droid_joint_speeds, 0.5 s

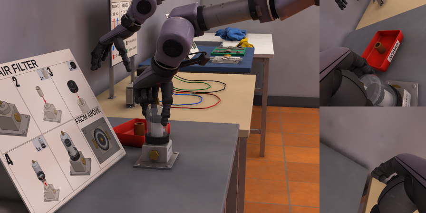R joints 39 -18 31 148 37 -153, 621 46 173, 0 0 -100, 100 0 0, 96, tips 15 -12 123, 26 105 124, 5 106 125, -16 106 122, -40 102 103. L joints -14 25 90 54 -51 -55, 351 357 110, 0 2 -100, -75 66 1, 45, tips 15 -17 124, 23 -77 125, 5 -77 126, -12 -42 56, -28 -40 51. Torso joints 772. Base. Camera -59 1464 410, 33 -91 -23, -94 -34 0

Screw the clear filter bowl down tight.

[0.00, 0.00, 0.00, 0.00, 0.00, 0.00, 0.00, 0.000, 0.000, 0.000, 0.000, 0.000, 0.000, 0.000, 0.000, 0.000, 0.000, 0.000, 0.000, 0.000, 0.000, 0.000, 0.72, -0.16, -0.74, -0.15, -1.37, -1.94, 0.69, 0.000, 0.000, 0.000, 0.000, 0.000, 0.000, 0.000, 0.000, 0.000, 0.000, -0.002, 0.000, 0.000, 0.000, 0.000, 0.000, 0.000, 0.000, 0.000]
